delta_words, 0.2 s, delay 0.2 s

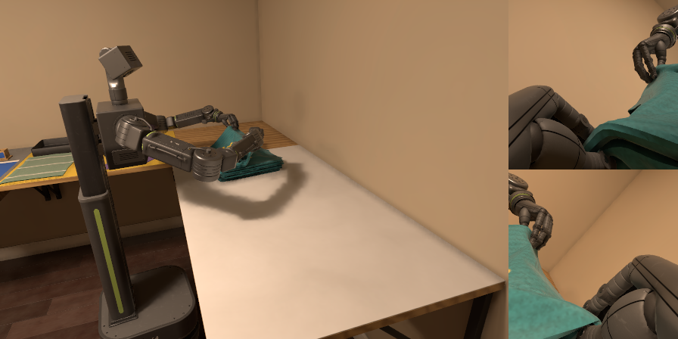R -21 429 1444, 4 73 68, 6 -69 73, 3, tips 12 28 106, 18 42 106, 3 43 108, -11 40 103, -24 40 92. L -125 427 1675, 53 73 -43, -57 69 45, 3, tips 15 -29 106, 18 -45 106, 7 -43 107, -11 -40 103, -23 -40 92. Base. Camera 601, -2 37 93, 100 5 0

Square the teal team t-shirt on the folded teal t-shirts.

R right 21 down 21 away 9 tipaway 2 close 3t505537481i498482492m502487493r500499499l500501500 L right 21 down 21 away 10 tipnear 1 tipright 2 close 3t502463481i498521491m497512494r501501499l500499500
